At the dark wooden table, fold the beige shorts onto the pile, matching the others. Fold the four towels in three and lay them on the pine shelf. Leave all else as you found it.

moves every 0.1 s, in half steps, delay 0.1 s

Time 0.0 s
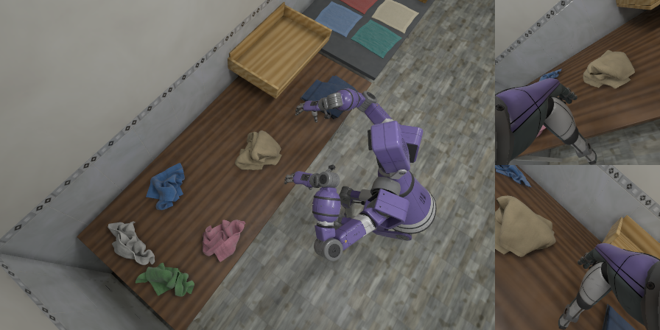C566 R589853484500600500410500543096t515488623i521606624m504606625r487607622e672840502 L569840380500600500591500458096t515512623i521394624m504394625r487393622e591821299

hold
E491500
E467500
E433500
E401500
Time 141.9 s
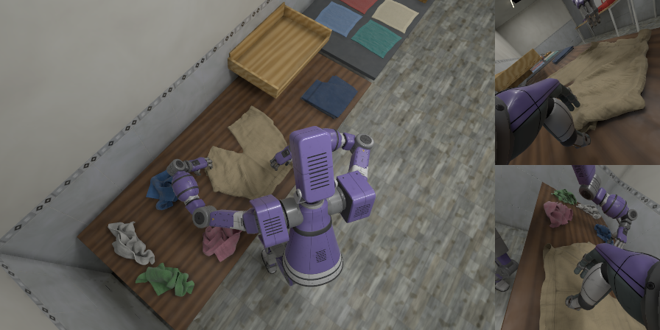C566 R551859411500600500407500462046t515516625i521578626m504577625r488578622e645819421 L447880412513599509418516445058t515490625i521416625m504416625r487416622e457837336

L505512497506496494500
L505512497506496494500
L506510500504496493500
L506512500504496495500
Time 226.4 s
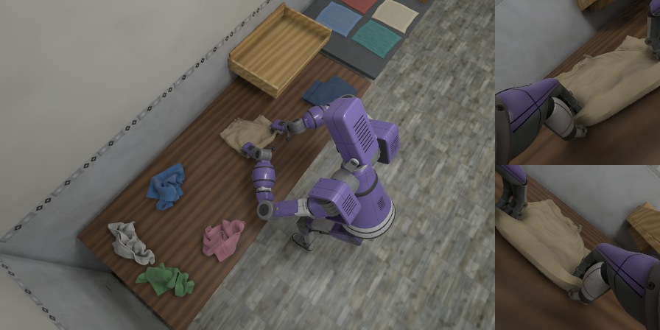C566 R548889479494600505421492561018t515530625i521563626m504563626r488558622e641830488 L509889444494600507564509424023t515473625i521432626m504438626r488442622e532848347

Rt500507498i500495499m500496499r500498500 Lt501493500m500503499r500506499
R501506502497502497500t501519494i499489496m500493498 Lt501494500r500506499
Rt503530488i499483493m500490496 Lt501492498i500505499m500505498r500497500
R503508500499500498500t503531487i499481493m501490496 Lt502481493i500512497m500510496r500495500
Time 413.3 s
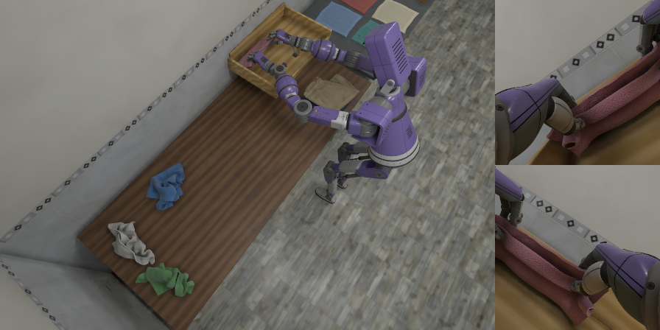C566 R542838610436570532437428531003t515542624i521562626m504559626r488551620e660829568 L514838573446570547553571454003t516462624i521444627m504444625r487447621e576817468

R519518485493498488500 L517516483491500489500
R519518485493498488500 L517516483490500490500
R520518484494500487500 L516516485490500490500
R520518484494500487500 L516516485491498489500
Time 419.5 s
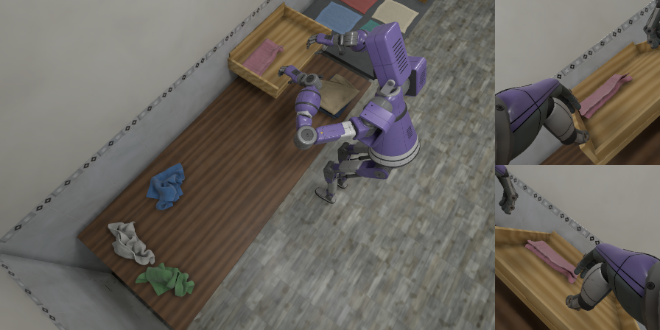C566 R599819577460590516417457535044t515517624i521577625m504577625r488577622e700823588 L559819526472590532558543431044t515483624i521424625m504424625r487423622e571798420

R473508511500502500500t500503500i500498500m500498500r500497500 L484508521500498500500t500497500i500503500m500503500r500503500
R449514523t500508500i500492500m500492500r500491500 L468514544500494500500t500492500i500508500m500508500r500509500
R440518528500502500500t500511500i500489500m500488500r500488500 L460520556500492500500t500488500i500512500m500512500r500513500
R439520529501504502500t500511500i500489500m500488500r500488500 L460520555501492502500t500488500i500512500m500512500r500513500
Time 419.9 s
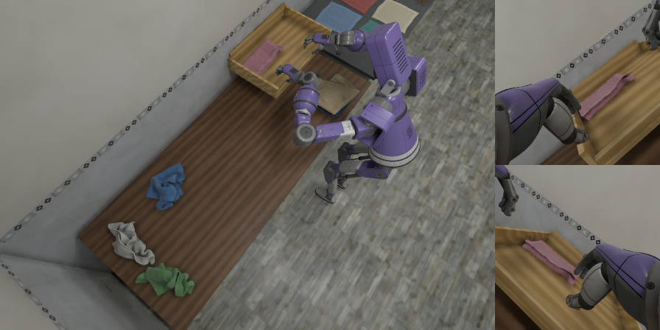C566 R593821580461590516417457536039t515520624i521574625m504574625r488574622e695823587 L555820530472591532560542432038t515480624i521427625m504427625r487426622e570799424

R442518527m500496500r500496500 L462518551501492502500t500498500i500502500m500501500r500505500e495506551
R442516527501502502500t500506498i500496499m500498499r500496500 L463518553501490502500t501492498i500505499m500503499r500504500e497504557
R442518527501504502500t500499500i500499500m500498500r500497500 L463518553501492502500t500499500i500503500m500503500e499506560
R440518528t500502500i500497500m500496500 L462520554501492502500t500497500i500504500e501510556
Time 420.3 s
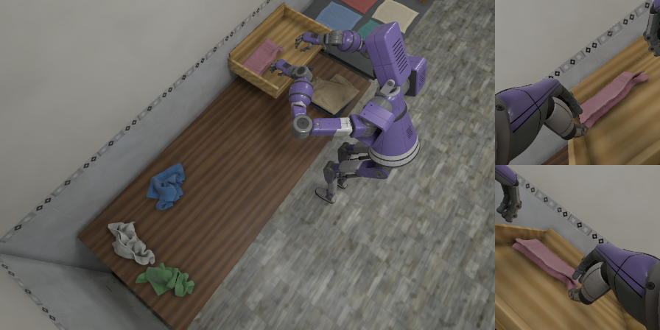C566 R580825586461590518418457537018t515531624i521563625m504564625r488564622e686825584 L546825542470590530564543436020t515471624i521436625m504435625r487437622e568801437

R442518527501502502500t500500502i500498501 L460518553501492502500t500501500i500499500m499500500e504510556
R442516527501502502500t500501500i500499500m500501500 L462516551501492502500t501489497i500506498m500503499e507510556
R453518525t501510497i500494498m500496499 L466518538t500499500i500501500m500501500e506508542
R463518525501502502500t500501500i500499500m500499500 L467520529501498502500t500497500i500502500m500502500e505508532
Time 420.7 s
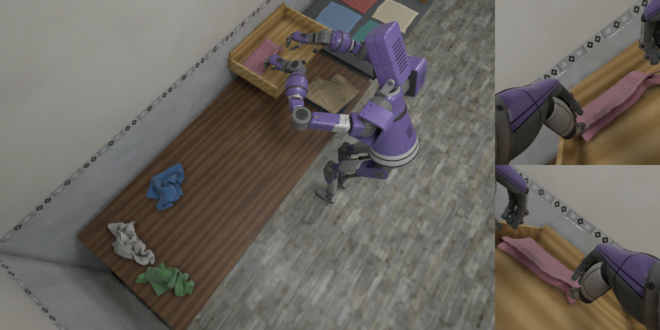C566 R567829592461590519419457539014t515532625i521561625m504561625r488561622e676824581 L538829554467590528567543440012t516466623i521439625m504438625r487439622e569802450

R469518525 L468518524t500493498i500504499m500503499
R469518525 L469518525t499502501i500499500m500499500
R468522524 L469520525i500498501m500499501
R468518524 L469518525m500498501
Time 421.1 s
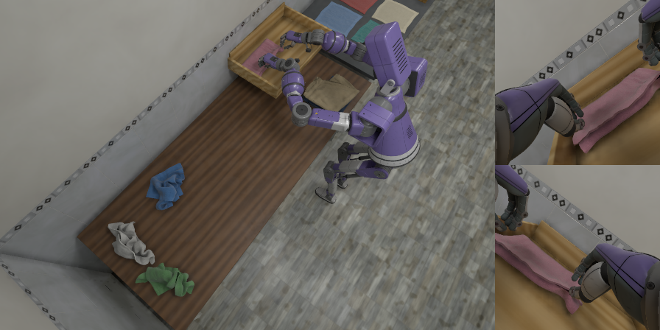C566 R559834598461590519419456539011t515533624i521560625m504560625r488561622e669823577 L529834561467590528568544441005t515462623i521442624m504441625r487439622e571805458

R468518524 L469518525t500503501
R470518524 L470518524
R480516516 L480516516
R491514508 L491516508
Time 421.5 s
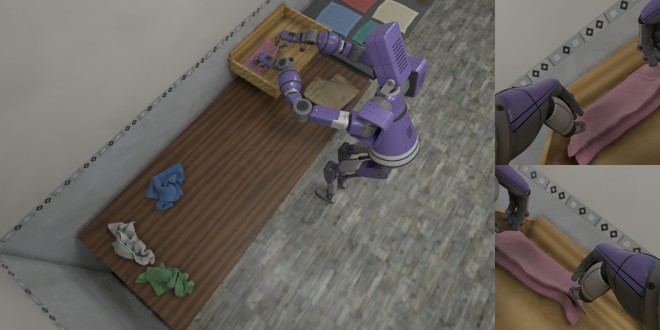C566 R552838603461590519419456539012t515533625i521560625m504560625r488561622e664822574 L523837566467590528568543441012t515467625i521440626m504439625r487439622e573806463

R495512504 L495514504
R495514504 L494512502
R495514504 L494514502
R495516504 L495516504
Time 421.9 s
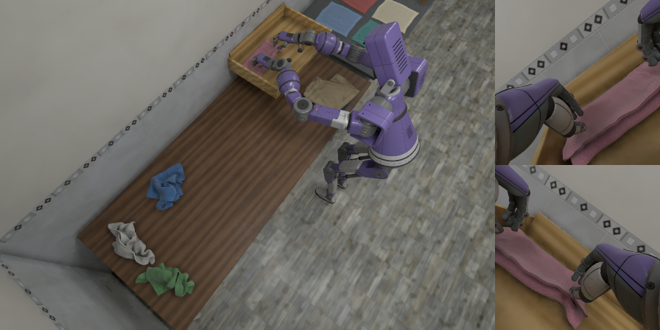C566 R551841604460590519419456539012t515533625i521560625m504560625r488561622e662823573 L521841567467590528568544441012t515467625i521440626m504439625r487439622e574808466

R494514505 L494514505
R492512506 L495510507
R492510506 L492510506
R492510506 L492512506
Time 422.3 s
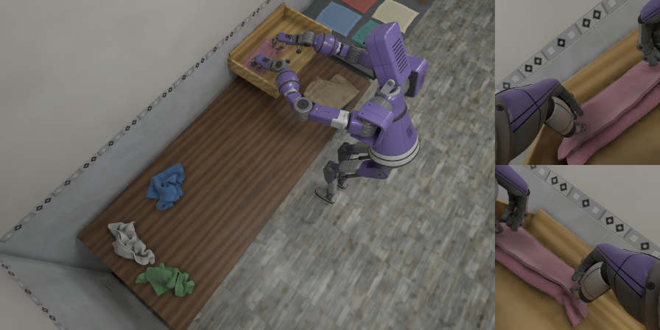C566 R549844606460590519419456539012t515533625i521560625m504560625r488561622e660823572 L520844568467590528568544441012t515467625i521440626m504439625r487439622e575809468

R492510506 L492512506
R491512508 L492510506
R491508508 L491506508
R489502506t500501500 L489502509
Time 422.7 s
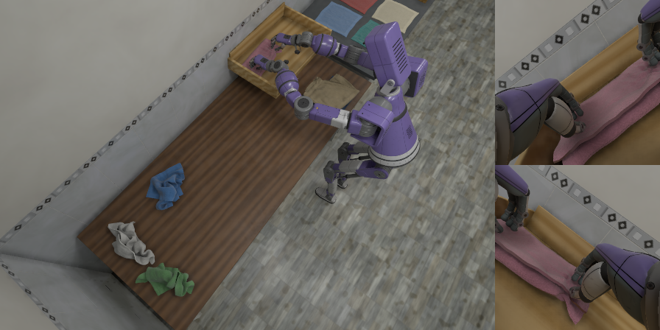C566 R547846607460590519419456539012t515533625i521560625m504560625r488561622e658822570 L518846570467590528568544441012t515467625i521440626m504439625r487439622e576810470

R489502509 L489500509
R489502509 L489500509
R489500509 L489502509
R491500508 L491502508
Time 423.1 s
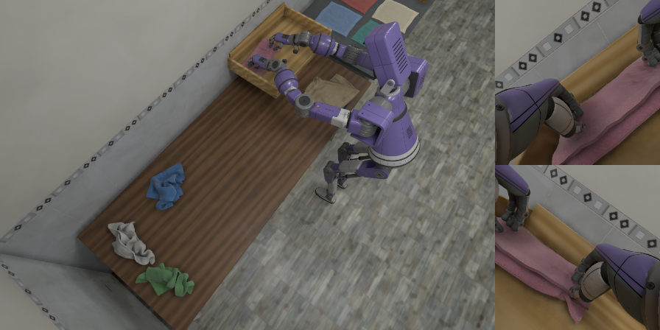C566 R545846609460590519419456539011t515534624i521560625m504560625r488561622e654819568 L516846572467590528568544441012t515467625i521440626m504439625r487439622e578810474

R493502503 L493500503
R497500503
Rt499499499
hold
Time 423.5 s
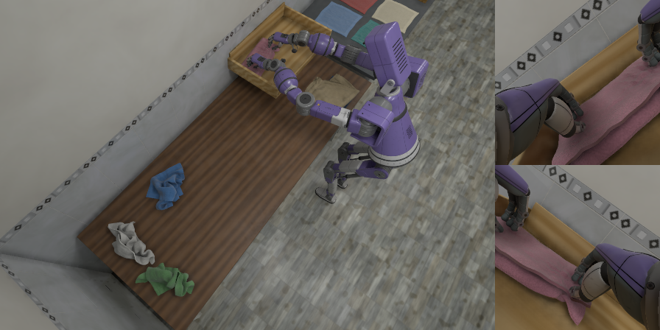C566 R544846610460590519419456539011t515534624i521560625m504560625r488561622e653818567 L515846572467590528568544441012t515467625i521440626m504439625r487439622e578810475

R500498500t499499500 L500498500
R502482499500500503500 L502482499501500502500e494486492
R502464499501500504500 L502464499503500503500
R504456499503500503500 L502454499503500503500
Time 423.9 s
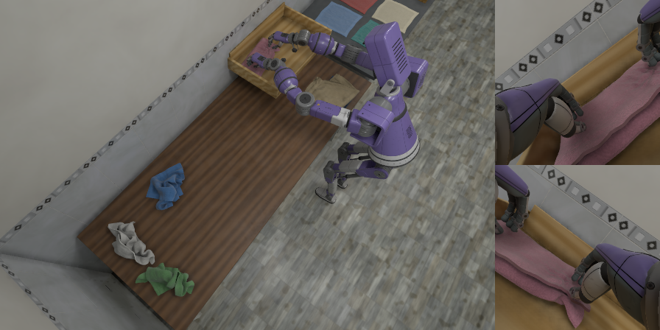C566 R544842610459589520420454539012t514533624i521560625m504560625r488561622e654818568 L515842572466589529567545441012t515467625i521440626m504439625r487439622e577807474

R507458497503500503500t501500500 L506458495504500502500
R527466483501498502500e539508533 L522466477501502502500
R553476470e564522544 L540476454499506498500
R567478462499498498500 L552476443499506498500
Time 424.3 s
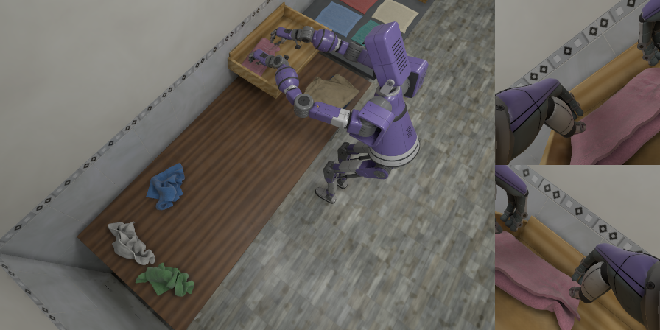C566 R550835606458588521420453538012t515533624i521560625m504560625r488561622e662819574 L520835567465589531566546441012t515467625i521440626m504439625r487439622e573805465

R567476462 L553476442499506498500
R567480462497498497500 L552480443497506497500e482486427
R565480463497498497500 L550480444497506497500
R565480463497496497500 L550478444497506497500
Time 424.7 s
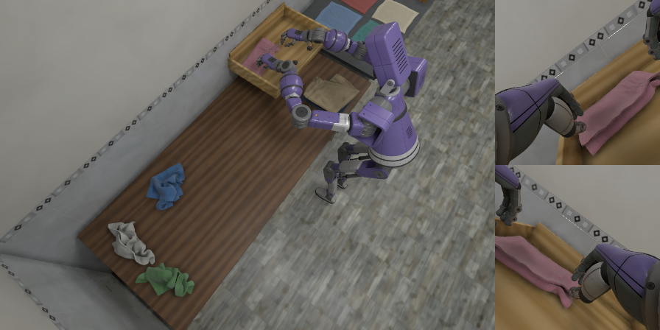C566 R565830598458589520420454538012t515533624i521560625m504560625r488561622e675824581 L531829555467589532564545438012t515467625i521440626m504439625r487439622e569803449

R567478462e553498521 L552476443497506497500
R567478462497498497500 L552478443497506497500
R565478463497498497500 L550478444499506498500
R565480463497498497500 L550480444499506498500
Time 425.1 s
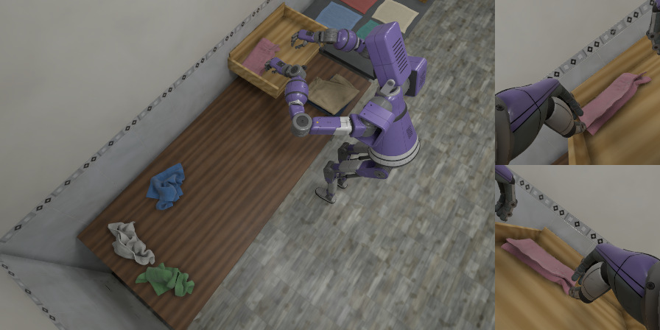C566 R577825590459589518419455537012t515533624i521560625m504560625r488561622e684824584 L541825544469590532561544435012t515467625i521440626m504439625r487439622e568801438

R565478463499498496500 L551478446497508497500
R565478463499496496500 L551476446497508497500e507478445
R560482467 L545478448497506497500
R538490480 L528490467
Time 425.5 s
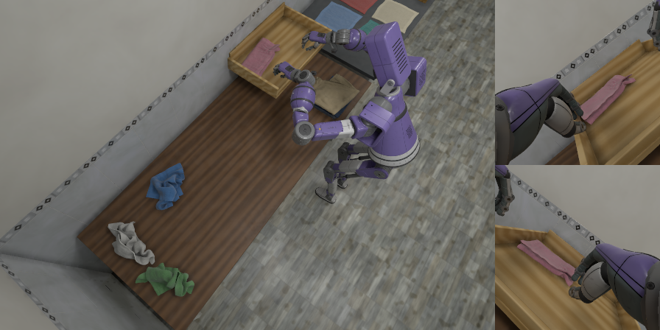C566 R592820582460590517417457535012t515533624i521560625m504560625r488561622e694823587 L552820532472590533558543431012t515467625i521440626m504439625r487439622e569798426

R512496493 L510498490
hold
L498500501
hold
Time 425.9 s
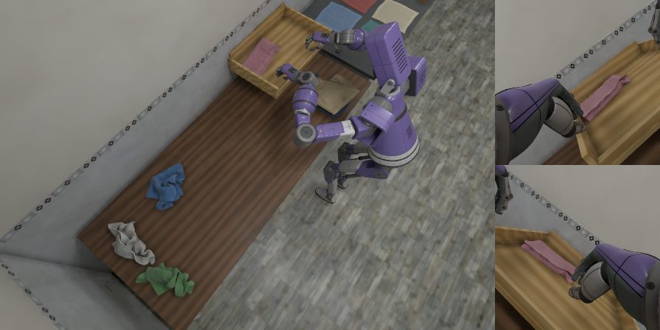C566 R595820581461590517417457535012t515533624i521560625m504560625r488561622e697822588 L554819529473591532558542431012t515467625i521440626m504439625r487439622e570797422

hold
R502500499
R502498499 L500500500
hold
hold
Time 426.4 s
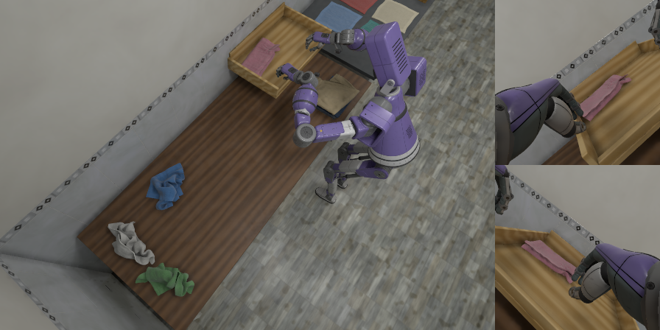C566 R595819581461590517417457535012t515533624i521560625m504560625r488561622e697822588 L555819529473591532558542431012t515467625i521440626m504439625r487439622e570797422

hold
R475510517 L485510525500498500500
R452520536499502498500e473502496 L467520552500494500500
R443526544e467500494 L461526563499492498500
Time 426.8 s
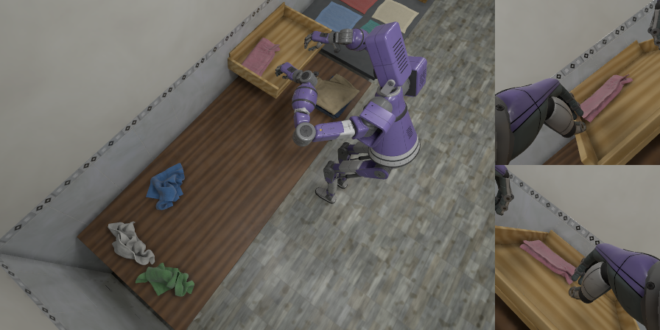C566 R590821584461591517417458536012t515533624i521560625m504560625r488561622e694822587 L551821534472591532560542432012t515467625i521440626m504439625r487439622e569798428

R446524541500502500500 L461522560500494500500
R446522538 L464522560500494500500
R446522538500502500500 L464524557498492501500
R444522542500504500500 L464524560500492500500
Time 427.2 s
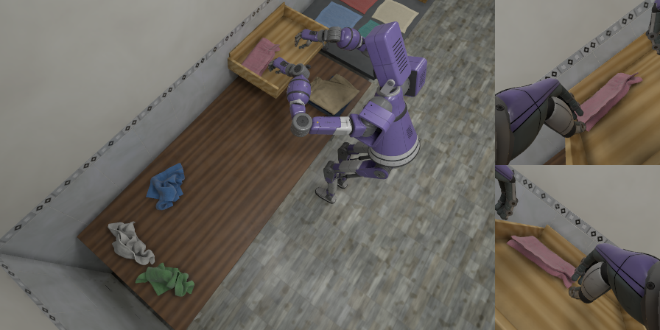C566 R579826592462591517417458537012t515533624i521560625m504560625r488561622e688823586 L544825546472591529563541434012t515467625i521440626m504439625r487439622e568800438

R444524542 L462522561501494502500e505504560
R445524540500502500500 L462522561500494500500
R446522538500502500500 L463522559500492500500
R445520540501504502500 L463522559500492500500
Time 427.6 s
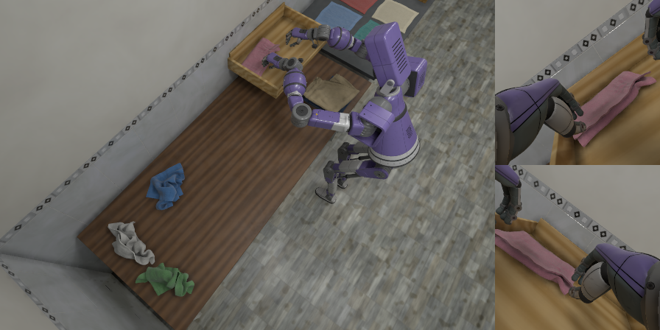C566 R566832602463591517417459539012t515533624i521560625m504560625r488561622e675822581 L534831561470592527567540438012t515467625i521440626m504439625r487439622e570802457

R449522539 L464522555501494502500
R463526527 L475524539
R479528515 L484526518
R486528509 L489526509
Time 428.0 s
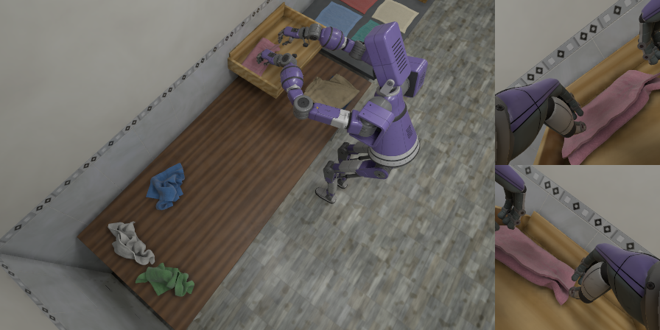C566 R557837609463591518418459540012t515533624i521560625m504560625r488561622e667821577 L528837569469591526569540440012t515467625i521440626m504439625r487439622e574805467

R486528509 L491526508
R486530509e488498492 L489528509
R486528509 L491526508
R492522506 L495522504
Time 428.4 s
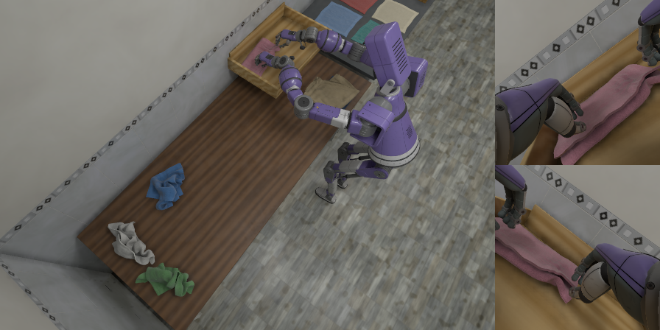C566 R555843611463591518418459540012t515533624i521560625m504560625r488561622e664821575 L526842571469591527569541440012t515467625i521440626m504439625r487439622e575808469

R498520501 L497520500
R500516500 L500514500
R500516500 L500514500
R505510503 L498510501
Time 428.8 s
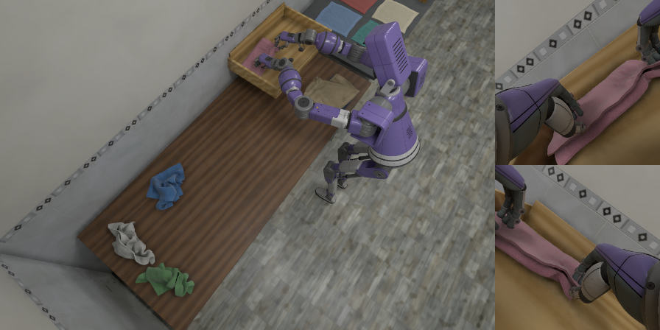C566 R554847611463591518418458540012t515533624i521560625m504560625r488561622e664823574 L526846571469591527569541440012t515467625i521440626m504439625r487439622e576810470

R509504508
R510500510 L498502501
R509500508 L498502501
R508500509 L497500503
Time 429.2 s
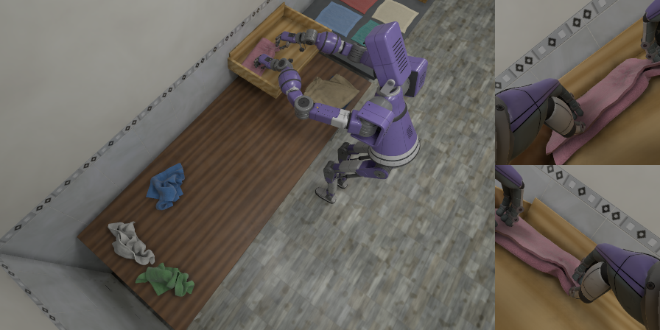C566 R556848612463591518418458540012t515533624i521560625m504560625r488561622e666823575 L526847571469591527569541440012t515467625i521440626m504439625r487439622e576810470

R508500509
R509500508 L498500501
R509500508 L498500501
L498500501t500499499
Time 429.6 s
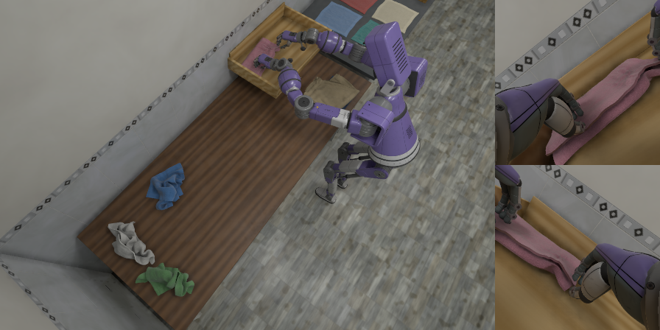C566 R558848614463591518418459540012t515533624i521560625m504560625r488561622e667823576 L525847572469591527569541440012t515467625i521440626m504439625r487439622e576810471

R501500502
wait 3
Lt500501501
L500502500
hold
L498502501
hold
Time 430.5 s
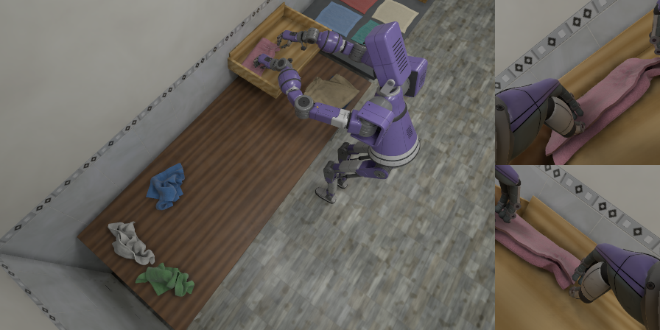C566 R558848615463591518418458540012t515533624i521560625m504560625r488561622e668824576 L525847572469591527569541440012t515466625i521440626m504439625r487439622e576810471

hold
hold
R500490497 L500502500
R501482494 L500504500
R499478493 L500504500
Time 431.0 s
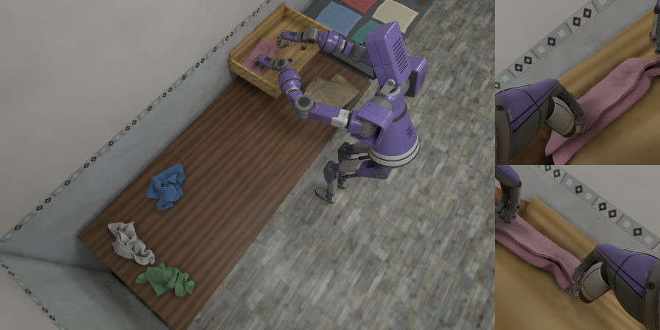C566 R558846614463591518418458540012t515533624i521560625m504560625r488561622e668823577 L525847572469591527569541440012t515467625i521440626m504439625r487439622e576810471

R498480491 L500504500
R491490492 L500504500
R483498488
R477504485 Lt500501500
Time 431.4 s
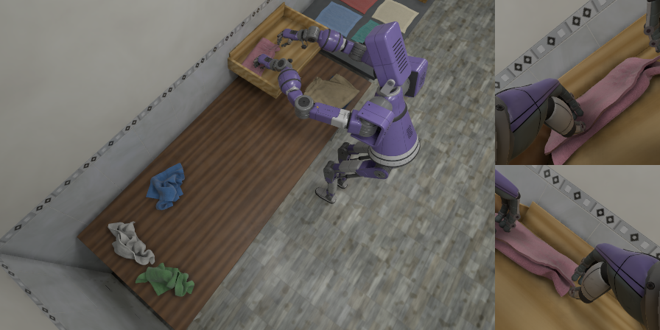C566 R558843612463591518418458540012t515533624i521560625m504560625r488561622e667822577 L525847572469591527569541440011t515466624i521440626m504439625r487439622e576810471

R479506486
R487510493
R496512498
R501516502
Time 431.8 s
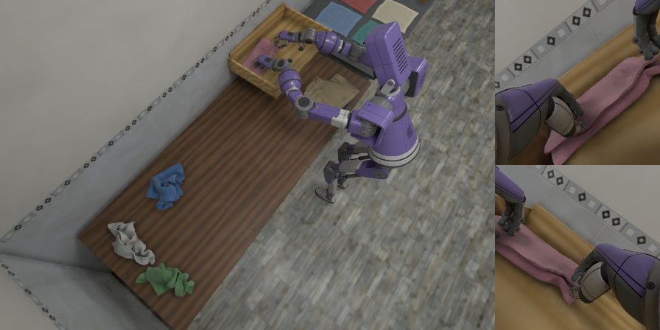C566 R554845610463591518418458540012t515533624i521560625m504560625r488561622e663822574 L525848572469591527569541440011t515466624i521440626m504439625r487439622e576810471

R500518503 L498504501
R498518501 Lt501502500e498494501
R499514498 L500504500
R500508500
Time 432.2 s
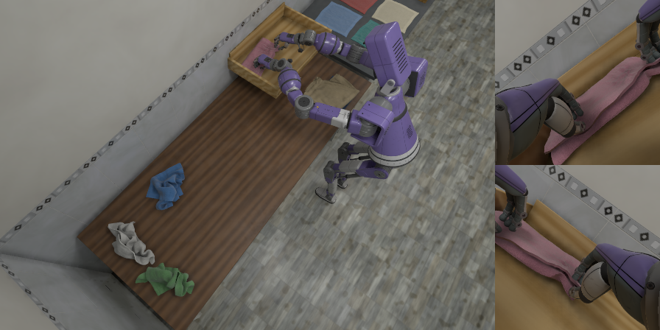C566 R554848610463591518418458540012t515533624i521560625m504560625r488561622e663823574 L525848572469591527569541440011t515466624i521440626m504439625r487439622e576810471

hold
Lt500503501
hold
Rt499500500 Lt500504501
hold
R498504501
Lt500504501
hold
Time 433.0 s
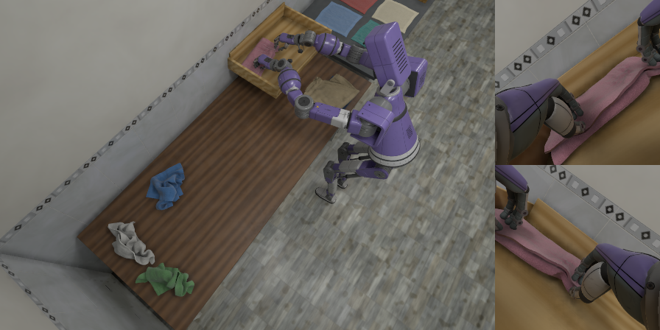C566 R554849610463591518418458540011t515533624i521560625m504560625r488561622e664824574 L525848572469591527569541440011t515466624i521440626m504439625r487439622e576810471

Lt500505502
hold
Rt500500501
R500502503
R502502506 L498504501
R506502508t500499500 L497504503t500506501
R508504509
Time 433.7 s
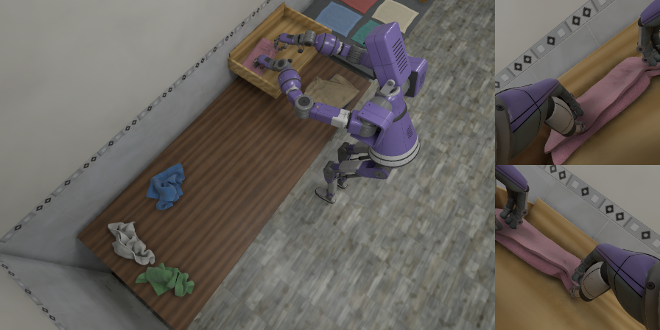C566 R554849611463591518418458540010t515535625i521560625m504560625r488561622e664824574 L525848572469591527569541440011t515466625i521440626m504439625r487439622e576810471

R508504509t500498500
R508502509t499497500 L497504503
R508502509
R506502508t499496501 Lt500504500
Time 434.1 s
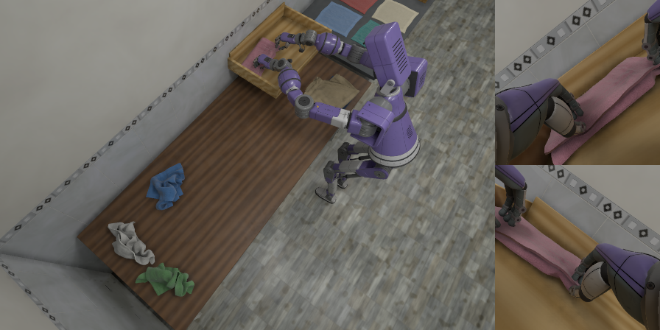C566 R556849612463591518418458540010t516535624i521560625m504560625r488561622e666824575 L525848572469591527569541440013t515468625i521440626m504439625r487439622e576809472

R506502508 L497504503
R506502508t499496501
R506502508
Lt500502501
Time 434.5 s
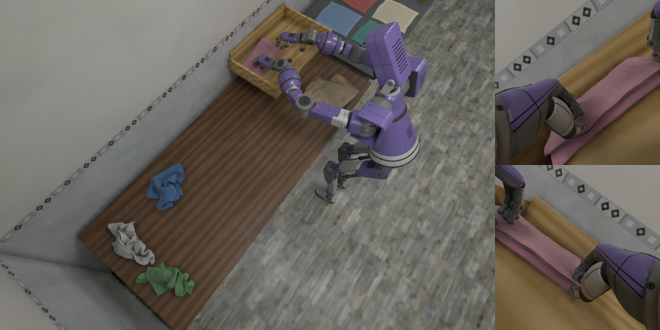C566 R557849614462591518418458540011t516534624i521560625m504560625r488561622e667825576 L525848572469591527569541440014t515469624i521440626m504439625r487439622e576809472

hold
Lt500501501
Rt498496501
L495504504t501501500
R498502501 L491504508t501501500
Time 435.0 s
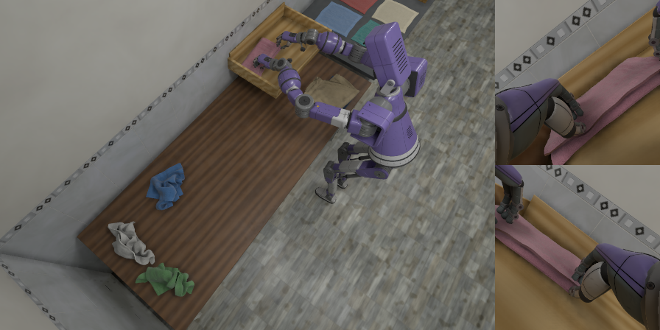C566 R558849614463591518418458540011t515534624i521560625m504560625r488561622e667825576 L525848572469591527569541440013t514468625i521440626m504439625r487439622e576809472

L489504509t501501500
L489504509
R497504503t498496500 L488504510t500500501
L488504510
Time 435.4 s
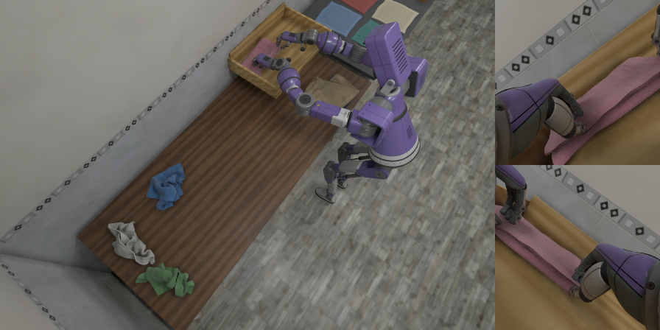C566 R558849614463591518418458540011t515534625i521560625m504560625r488561622e667824576 L523848574469591527569541440013t515467624i521440626m504439625r487439622e577809474

L491504508
Lt500501500
L496504501
Rt499497501
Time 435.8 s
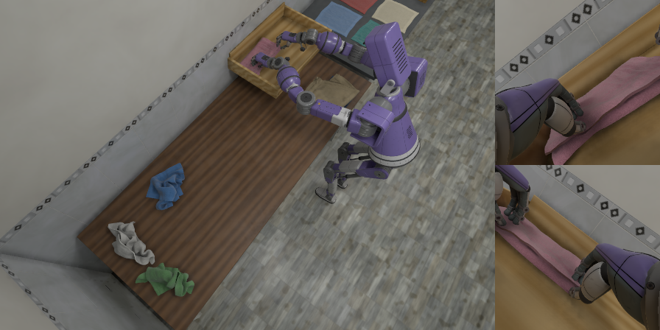C566 R557849614463591518418458540012t515533624i521560625m504560625r488561622e666824575 L522848575469591527569541440012t515466625i521440626m504439625r487439622e579809477

hold
R500496503 L498498501
R501484502t499498501 L498486501t500501500
R501472502 L499474498
R500466500500500500500t500501500e501478507 L502468499
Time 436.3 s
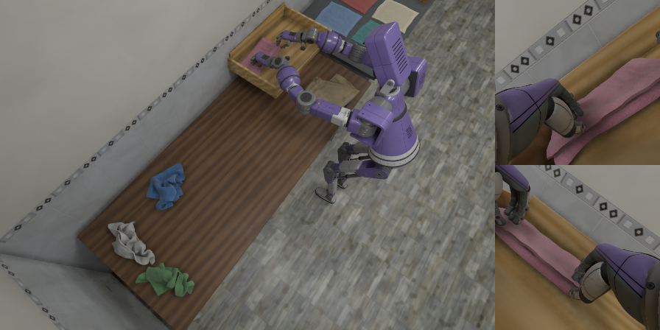C566 R558846614463591518418459540014t514531625i521560625m504560625r488561622e667823576 L521845575469591527569541440012t515467625i521440626m504439625r487439622e578808476

R500468497t501502499 L502468499
R500470497t501502499 L502470499t500499500
R511470491 L510472487
R528466477500498500500 L526468466500504500500
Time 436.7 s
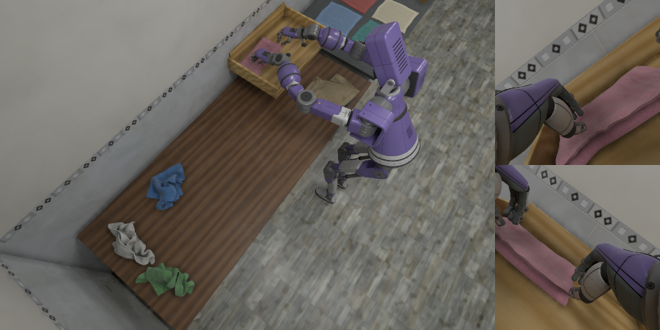C566 R558839613463591518418459540012t515533624i521560625m504560625r488561622e668820578 L522838574469591527569541440012t515467625i521440626m504439625r487439622e577805474

R540466467 L538466449500506500500e466484427
R545466464500498500500 L542468443500506500500
R544468465 L542470443499506498500
R542468466499498498500 L541468446499506498500
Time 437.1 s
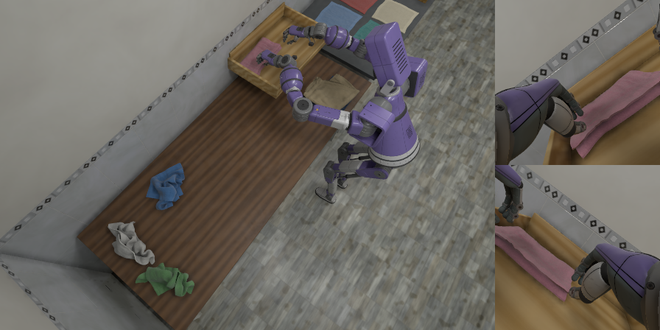C566 R568831606462591518418458539012t515533624i521560625m504560625r488561622e677822582 L531831562470591528566541437012t515467625i521440626m504439625r487439622e571802458

R544468465499496498500 L541468446499506498500
R544468465e537490517 L540468444499506498500e491482441
R549472468499496498500 L539472440497508497500e493480431
R560480472498492494500 L536482433496512495500e496484428
